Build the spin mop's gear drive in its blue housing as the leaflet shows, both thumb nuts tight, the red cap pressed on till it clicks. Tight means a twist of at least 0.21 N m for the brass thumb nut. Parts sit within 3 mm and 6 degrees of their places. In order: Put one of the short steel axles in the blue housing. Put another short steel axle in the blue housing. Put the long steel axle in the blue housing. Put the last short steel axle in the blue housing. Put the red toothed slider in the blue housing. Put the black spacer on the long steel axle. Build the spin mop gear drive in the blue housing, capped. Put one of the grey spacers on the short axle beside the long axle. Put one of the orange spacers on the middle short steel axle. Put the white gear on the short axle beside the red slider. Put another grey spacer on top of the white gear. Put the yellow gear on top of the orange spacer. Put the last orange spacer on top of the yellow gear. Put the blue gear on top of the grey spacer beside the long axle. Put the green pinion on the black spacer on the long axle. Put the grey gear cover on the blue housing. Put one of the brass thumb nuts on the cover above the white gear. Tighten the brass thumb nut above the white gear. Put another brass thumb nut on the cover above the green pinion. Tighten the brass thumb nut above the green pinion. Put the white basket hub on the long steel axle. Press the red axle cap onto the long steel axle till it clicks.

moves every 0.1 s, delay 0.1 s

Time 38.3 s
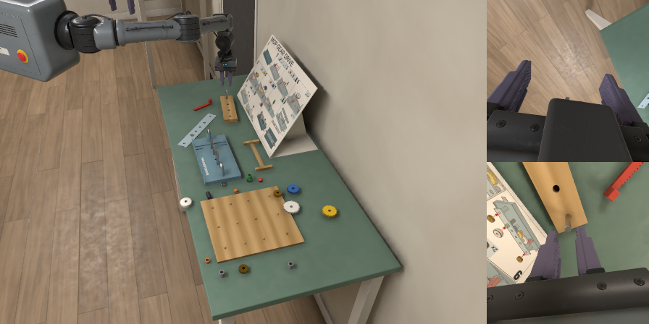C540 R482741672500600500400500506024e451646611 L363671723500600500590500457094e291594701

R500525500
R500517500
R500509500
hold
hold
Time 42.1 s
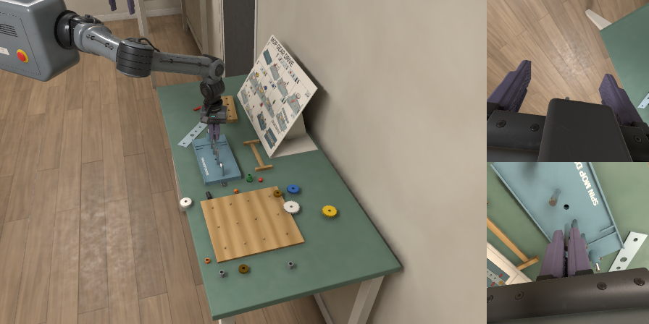C540 R475736560500600500400500506009e426630521 L363671723500600500590500457094e291594702

R499525497
R501515499
R501507500
hold
hold
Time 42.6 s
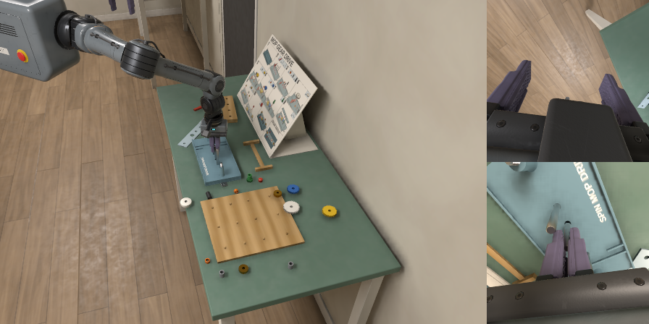C540 R475745559500600500400500506009e428631522 L363671723500600500590500457094e291594701

hold
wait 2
R500501500
R500502500
R500503501
R500505500
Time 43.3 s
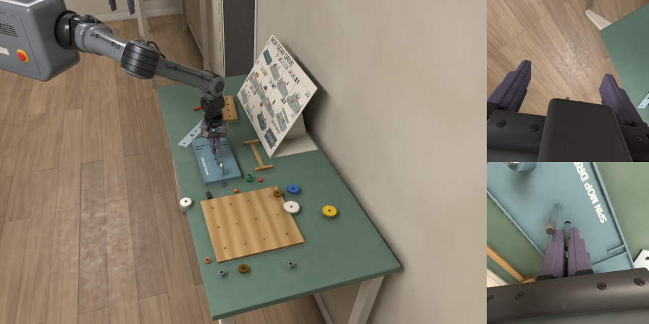C540 R475746559500600500400500506009e429631523 L363671723500600500590500457094e291594701

R500506500
R500505500
R500505500
R500505500
R500505500
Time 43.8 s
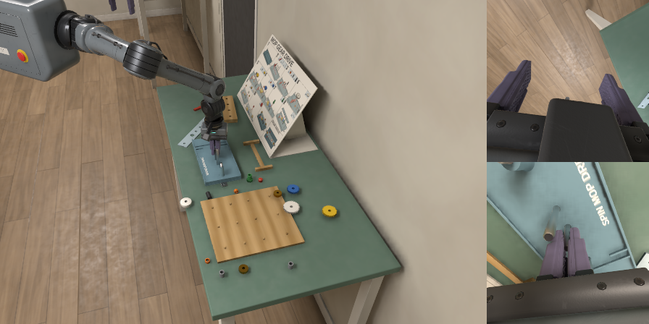C540 R475749559500600500400500506009e430632524 L363671723500600500590500457094e291594701

R500505500
R500504500
R500502500
hold
hold
R500500500
hold
hold
hold
R500500500500500500510
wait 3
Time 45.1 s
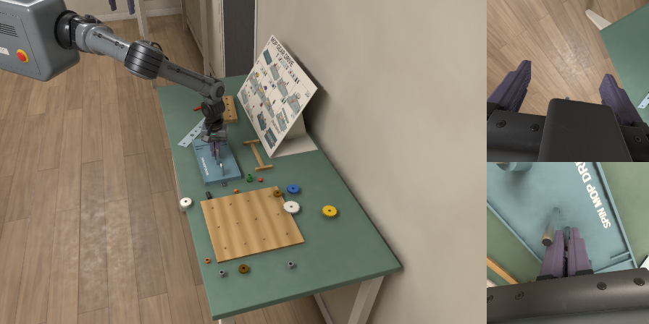C540 R475751559500600500400500506009e431633524 L363671723500600500590500457094e291594702

hold
hold
R500497500
R500488500
R500475501500501500500
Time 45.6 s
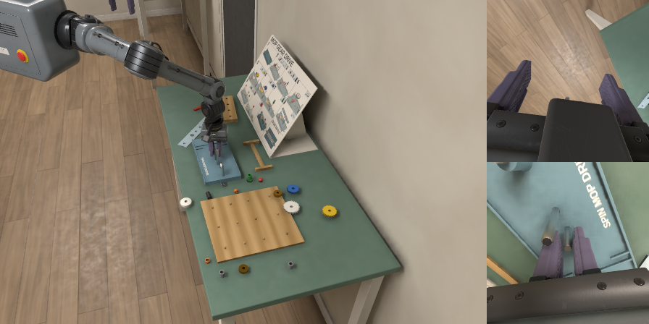C540 R475749559500600500400500506019e430632524 L363671723500600500590500457094e291594702

R499461505
R498456513500503500507
R497463528500506500500e499499499
R495476541500509501500
R495491550500511501500
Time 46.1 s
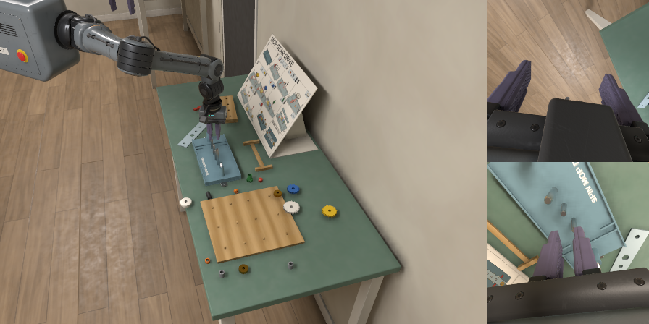C540 R474730568501600500401501513024e428629522 L363671723500600500590500457094e291593702

R494501553500512500500
R494505553500512500500
R494506553500512500500
R494506553500511500500
R494506553500511500500
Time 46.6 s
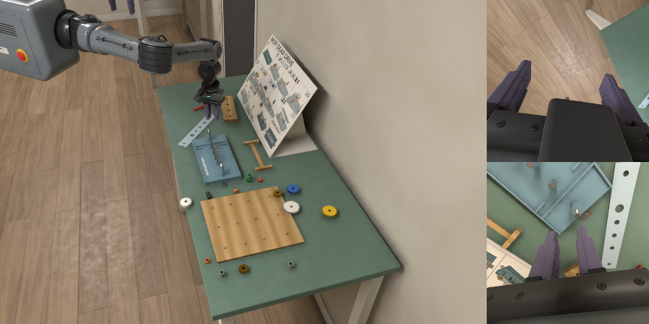C540 R470731600501600500407501537026e442635538 L363671723500600500590500457094e292594702

R494506553500512501500
R494506552500512501500
R494506553500512500500
R494506553500512500500
R494506553500511500500
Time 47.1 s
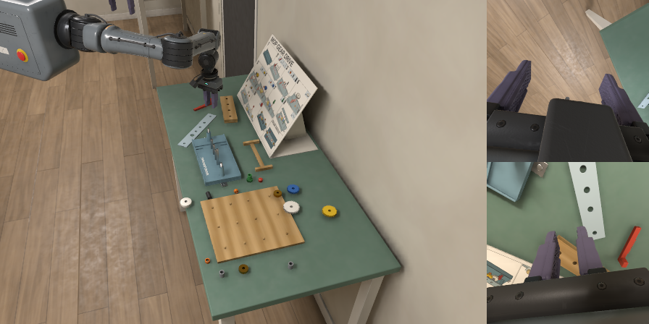C540 R467734626500600500417500555026e452642562 L363671723500600500590500457094e292594702

R494506552500511499500
R494506552501512499500e506509548
R494506552501512500500e503507549
R494506552500511500500
R494510544500509500500
